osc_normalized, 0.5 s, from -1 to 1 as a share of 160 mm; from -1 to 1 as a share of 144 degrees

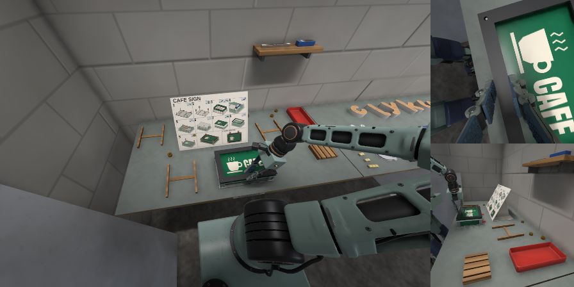R 283 -80 92, 1 38 -92, 100 1 2, 24. Base. Head -8 50. Camera -4 124 690, 63 -9 -77, -15 -99 0

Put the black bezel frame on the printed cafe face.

[0.001, 0.001, -0.033, 0.000, 0.001, -0.004, 0.99, 0.000, 0.000, 0.000, 0.000, 0.000]
